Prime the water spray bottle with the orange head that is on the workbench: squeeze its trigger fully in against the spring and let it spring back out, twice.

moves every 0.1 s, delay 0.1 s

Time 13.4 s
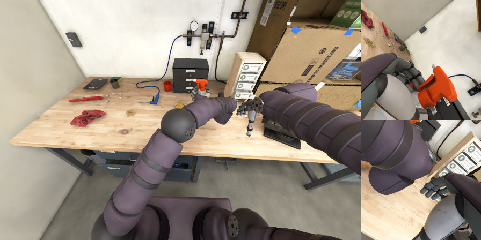C547 R575607347500600500503500600114t515476637i521609641m504609641r487610636l472611618e569535230 L534605419513500599599500487045t516486640i520425640m504426640r488430636l473427621e498565306

hold
hold
L499497498
hold
hold
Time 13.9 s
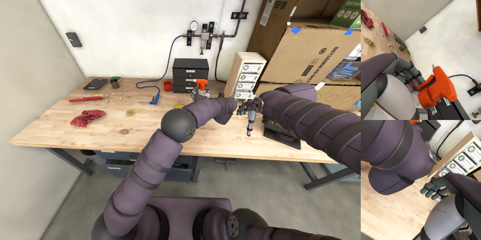C547 R576607347500600500503500600114t515476637i521609641m504609641r487610636l472611618e569535230 L534605419513500599599500487045t515486640i520425640m504426640r488430636l473427621e498565306

L498497498t500483497i500513498m500504499
L497497499t501500500i500500501m500501500
L496497499t500502500i500498500m500498500r500498500l500498500
L495498499t501501500i500497499m501498499r500495500l500495500
L496498499t501508499i500492499m501495499r500487500l500487500
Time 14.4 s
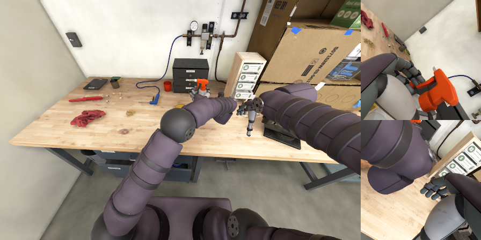C547 R576607347500600500503500600114t515476637i521609641m504609641r487610636l472611618e569535230 L534604419513500599599500487057t514492640i520421641m504420641r488430636l473427621e498564305

Lt501513499i501487499m501491499r500485500l500486500
Lt501513499i501488500m500492499r500488500l500489500
Lt500505500i501498500m500494499
L499500499t500499500i500505500m500502500l500498500
Lm500505500
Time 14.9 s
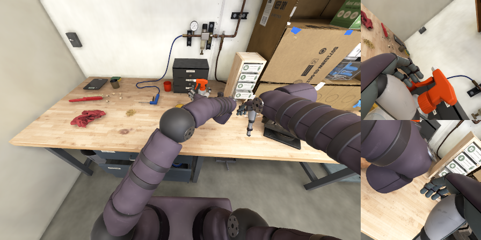C546 R577608349500600500503500600114t515476637i521609641m504609641r487610636l472611618e571537232 L535605421513500599599500487083t515506639i521409640m504408640r488412636l472410621e499565307

Lt500498500
Lm500502500
L499500500
hold
L499500500
